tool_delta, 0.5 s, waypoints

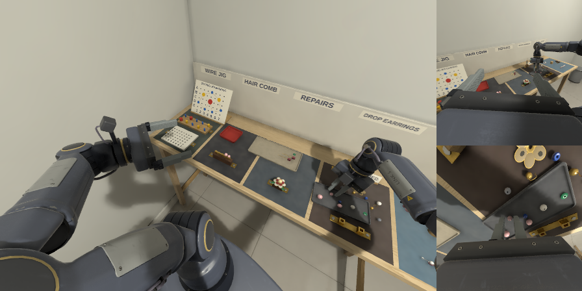R 460 612 327, -18 98 -9, 47 1 -88, 19. L -106 324 329, 89 11 45, 44 12 -89, 110. Base. Camera 645, 0 73 68, 100 0 0

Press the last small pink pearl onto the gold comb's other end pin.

R502501501501498508500 L500500500 B500500500
